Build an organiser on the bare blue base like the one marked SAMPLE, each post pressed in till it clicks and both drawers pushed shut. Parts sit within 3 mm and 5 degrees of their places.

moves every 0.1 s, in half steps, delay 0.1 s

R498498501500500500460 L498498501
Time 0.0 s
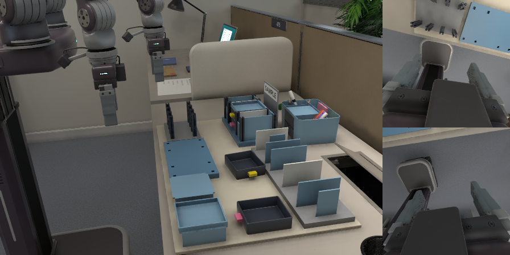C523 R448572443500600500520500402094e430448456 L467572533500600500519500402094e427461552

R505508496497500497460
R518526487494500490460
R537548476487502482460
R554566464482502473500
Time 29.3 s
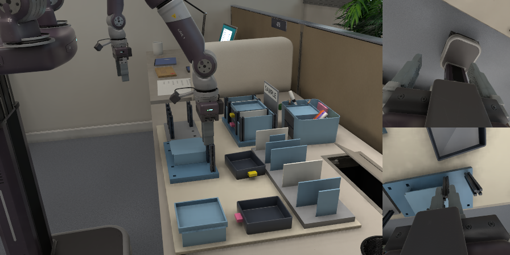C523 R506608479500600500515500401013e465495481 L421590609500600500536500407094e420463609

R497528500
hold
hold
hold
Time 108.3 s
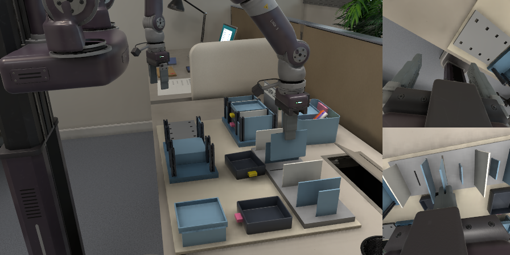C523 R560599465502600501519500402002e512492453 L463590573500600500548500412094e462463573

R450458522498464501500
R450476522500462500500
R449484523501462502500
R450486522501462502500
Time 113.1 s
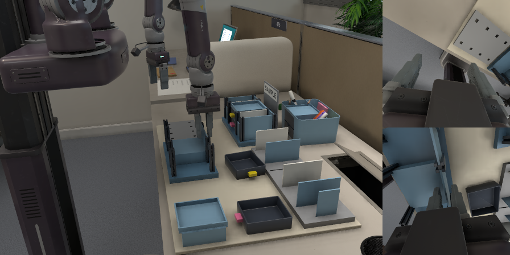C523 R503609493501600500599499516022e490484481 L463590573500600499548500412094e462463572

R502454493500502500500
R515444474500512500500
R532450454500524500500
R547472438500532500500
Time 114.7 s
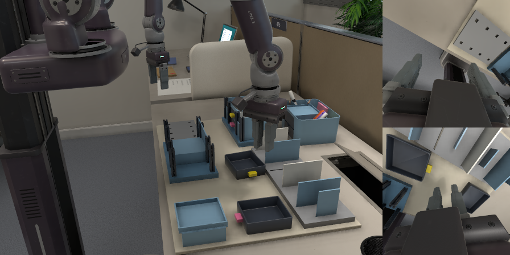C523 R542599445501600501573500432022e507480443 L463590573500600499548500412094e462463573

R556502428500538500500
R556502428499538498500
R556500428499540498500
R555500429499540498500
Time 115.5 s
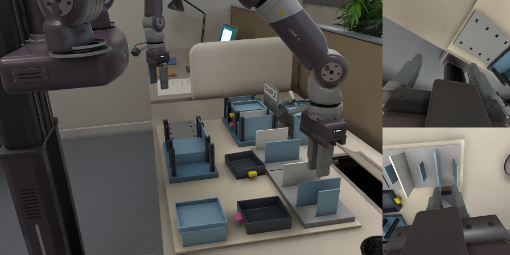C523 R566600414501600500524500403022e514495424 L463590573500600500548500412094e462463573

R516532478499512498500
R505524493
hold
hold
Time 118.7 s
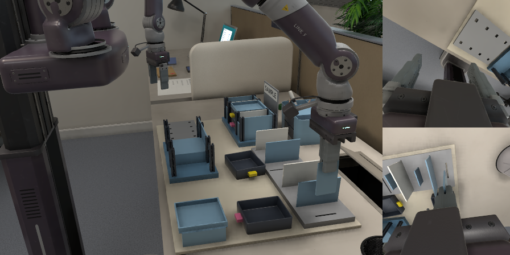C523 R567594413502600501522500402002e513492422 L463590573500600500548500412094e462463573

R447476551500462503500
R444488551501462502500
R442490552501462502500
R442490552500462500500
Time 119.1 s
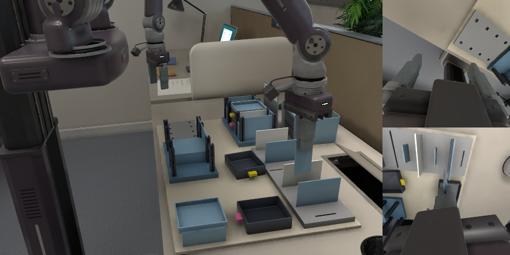C523 R556588423501600500546500411002e509479428 L463590573500600500548500412094e462463573

R444490551500462500500
R445490553501462502500
R445492553501462502500
R444492551500460500500
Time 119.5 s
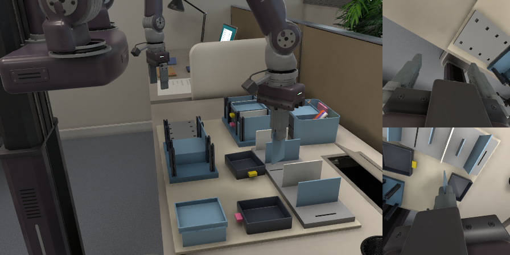C523 R545586435501600500569499428002e505471435 L463590573500600500548500412094e462463572

R445490550500462500500
R445490550501462502500
R445490550501462502500
R447490551500462500500
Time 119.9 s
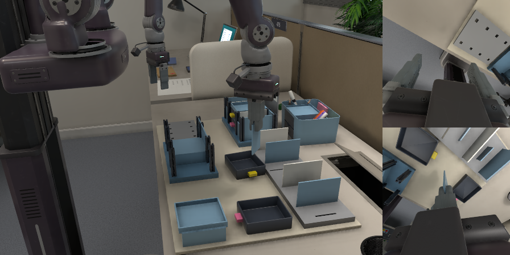C523 R533584446501600500587499451002e500466442 L463590573500600500548500412094e462463572

R447492551500462500500
R447492551501462502500
R445490550501464502500
R445490550500462500500
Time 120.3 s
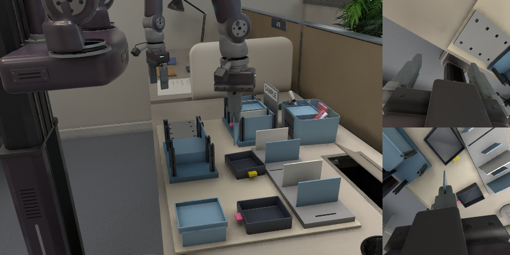C523 R522583457501600500597499477002e495461450 L463590573500600500548500412094e462463572

R445492550500462500500
R447496549501464502500
R454500545501466502500
R467520529501478502500
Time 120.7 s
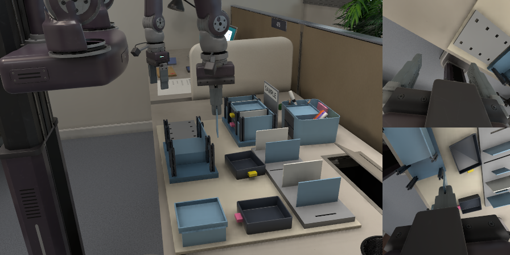C523 R511581468501600500600499505002e488458459 L463590573500600500548500412094e462463572

R485534513501490502500
R494526502
R499510498502500499500
hold
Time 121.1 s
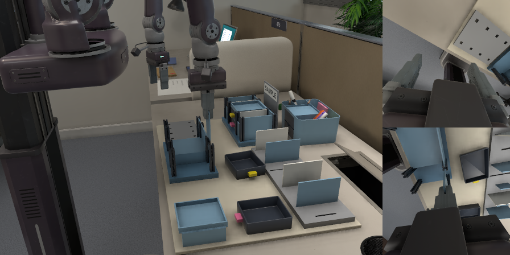C523 R506586473500600500599500516002e489462463 L463590573500600499548500412094e462463572

hold
hold
hold
R500498497
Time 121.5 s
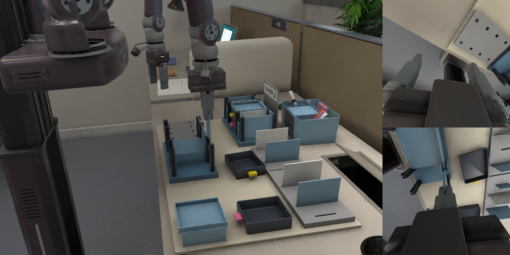C523 R506587473501600500599499515002e489462463 L463590573500600499548500412094e462463573

hold
hold
R497498497
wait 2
R497504497
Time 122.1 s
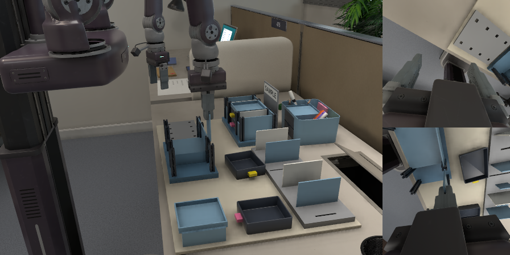C523 R507586473501600500599499515002e489462463 L463590573500600499548500412094e462463573

R499510496
R499514496
R499518498
R499534498
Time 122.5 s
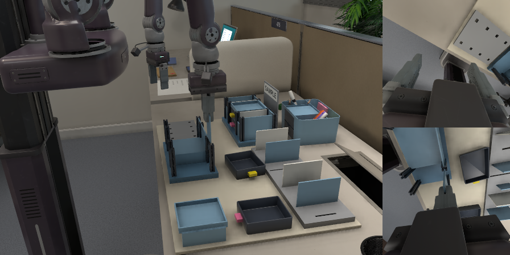C523 R507589472501600500599499515002e490464463 L463590573500600499548500412094e462463573

R499552498
R499570498
R499576498
R497562497e510560505 Le501500502
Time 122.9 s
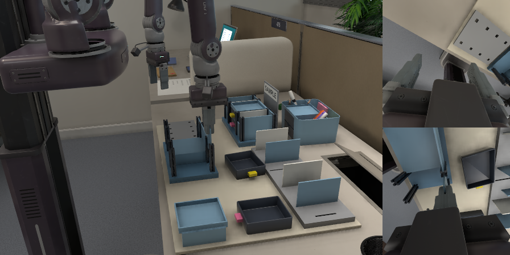C523 R507599472500600500599500515002e494474466 L463590573500600500548500412094e462463572

R497538497
R497516497
R499504498
hold
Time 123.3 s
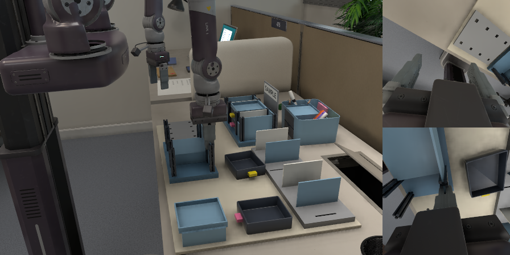C523 R507609472501600500599499515002e496483466 L463590573500600500548500412094e462463573

hold
R499500498500500500520
hold
hold
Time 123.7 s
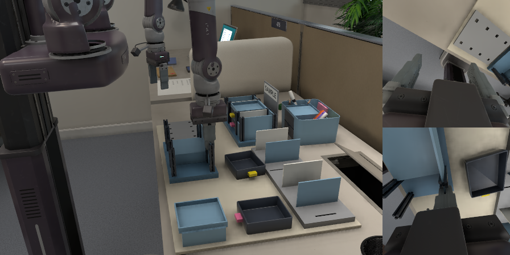C523 R507609472501600500599499515003e496483467 L463590573500600499548500412094e462463573

hold
R497498497
hold
hold
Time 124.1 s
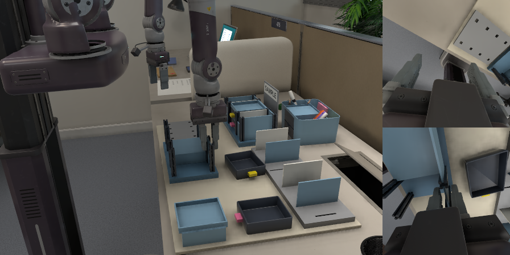C523 R507609472501600500599499515022e496483467 L463590573500600499548500412094e462463573

hold
R499476498
R503456497500502500500
R516450494500514500500
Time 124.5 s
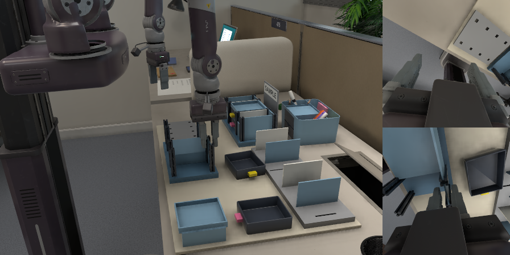C523 R507606472501600500599499515022e495482466 L463590573500600499548500412094e462463573

R529456488500526500500
R539474484500532500500
R547492484500536500500
R547500484500538500500
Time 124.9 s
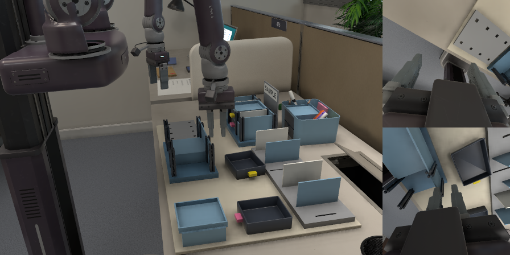C523 R513599470501600500600499496022e495474462 L463590573500600499548500412094e462463573

R547500484500540500500
R545500482500538500500
R547500484500538500500
R547500484499536498500
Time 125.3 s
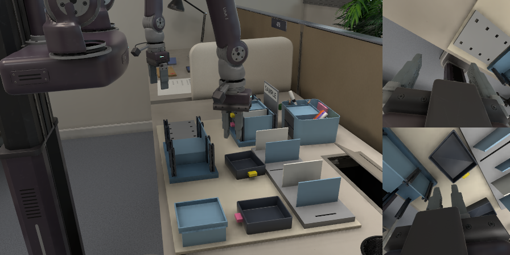C523 R524599467500600500594500467022e499477458 L463590573500600499548500412094e462463573

R547500484499538498500
R547498484502538499500
R544500483502538499500
R544500483500538500500
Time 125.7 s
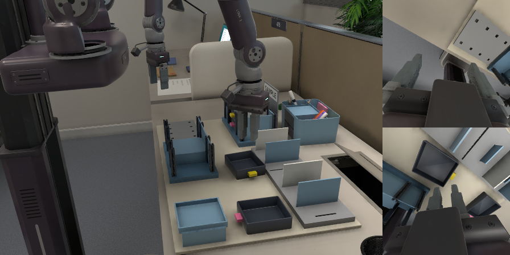C523 R534599463500600500581500442022e503480455 L463590573500600499548500412094e462463573

R545500485500536500500
R547498484499538498500
R547498484500538497500
R547500484502538499500
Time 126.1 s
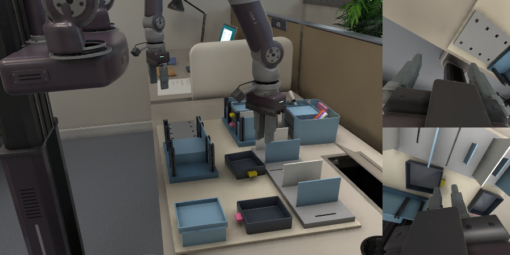C523 R544600460500600500562500421022e507484452 L463590573500600500548500412094e462463573

R544500483500538500500
R545500485500536500500
R545498485500536500500
R544500483499538498500
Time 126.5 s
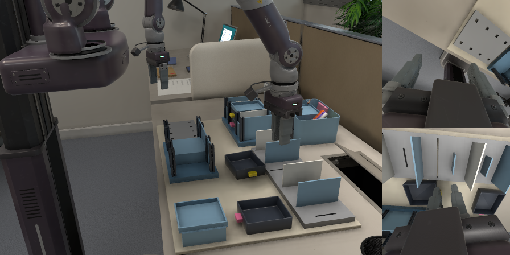C523 R555600457500600500538500407022e510489449 L463590573500600500548500412094e462463573

R542504485500536497500
R529518488502524499500
R515530493500512500500
R504524499
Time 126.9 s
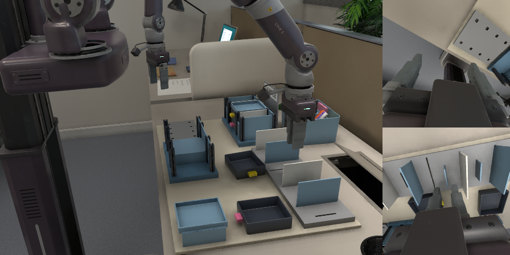C523 R563603454500600500516500401022e513496447 L463590573500600500548500412094e462463573

hold
hold
hold
R497500497
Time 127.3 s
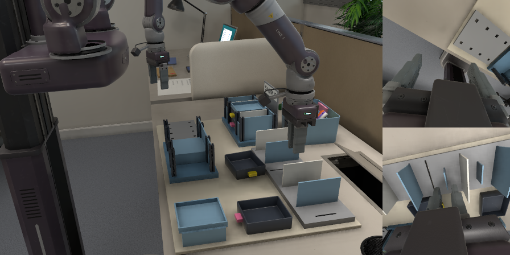C523 R563605454500600500516500401022e513499447 L463590573500600500548500412094e462463573

hold
hold
hold
hold
R497518497
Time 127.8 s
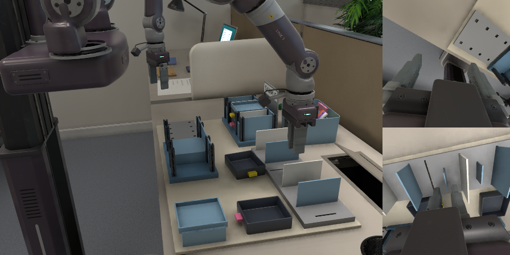C523 R563605454500600500516500401022e513499447 L463590573500600500548500412094e462463573

R499538498
R499550498
R500552500
R497552500
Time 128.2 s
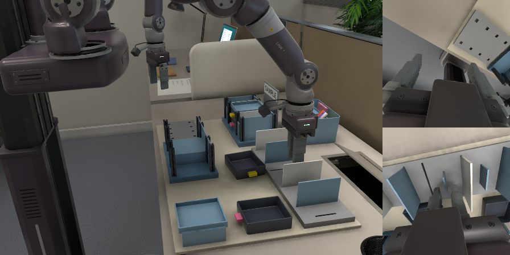C523 R563614454500600500516500401022e514506447 L463590573500600500548500412094e462463573

R497542500
R497524500
hold
R499498498
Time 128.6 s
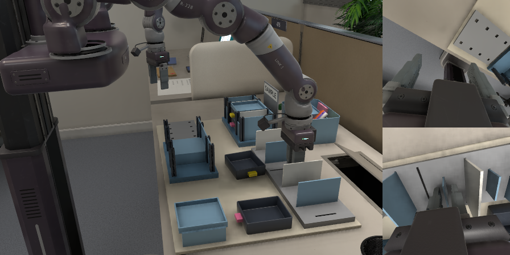C523 R563621454500600500516500401022e513515447 L463590573500600500548500412094e462463573

R497498497502500499478
hold
hold
hold
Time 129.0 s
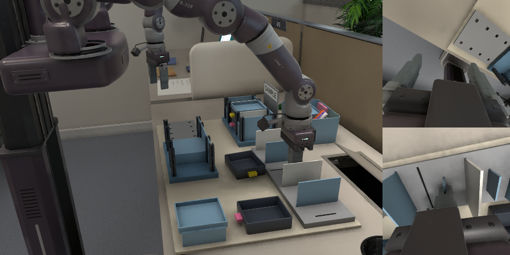C523 R563621454501600501516501401002e513515447 L463590573500600499548500412094e462463573

hold
hold
R499476498
R496450498
R484426506500494500500
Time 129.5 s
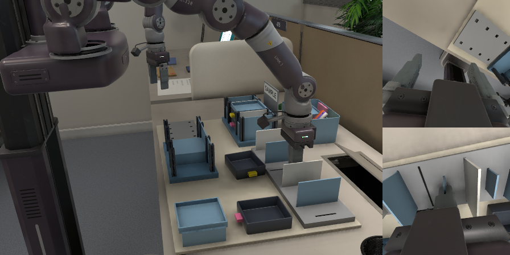C523 R563618454501600501516500401002e513513447 L463590573500600500548500412094e462463573

R468414515501486502500
R445428529500474503500
R429450540498466501500
R423468545498462501500
